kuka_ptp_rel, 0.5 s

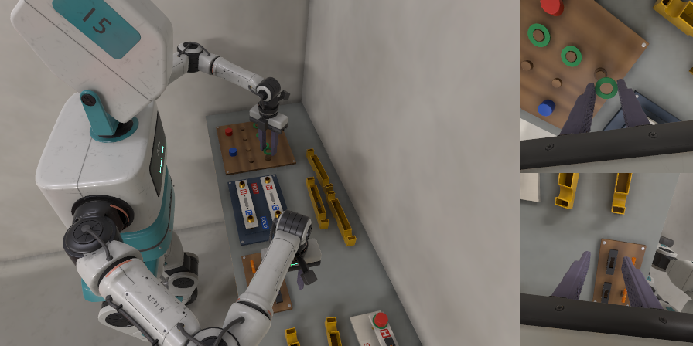R joints 89 50 -95 111 -93 85 -36, 427 -217 108, 0 0 -100, -99 -12 0, 53. L joints 72 64 -82 102 -99 84 -93, 444 342 64, 0 0 -100, 75 -66 0, 37. Torso joints 387. Base. Camera 325 -643 991, 6 68 -73, 99 -10 -2

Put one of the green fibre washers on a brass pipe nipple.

R: PTP_REL {A1 -0.18, A2 0.00, A3 -0.12, A4 0.02, A5 -0.21, A6 -0.20, A7 0.04}
L: PTP_REL {A1 2.78, A2 -14.64, A3 -0.74, A4 3.73, A5 -1.07, A6 4.81, A7 17.91}
L: GRIP(0.1)
SET_torso({t1 1.9})
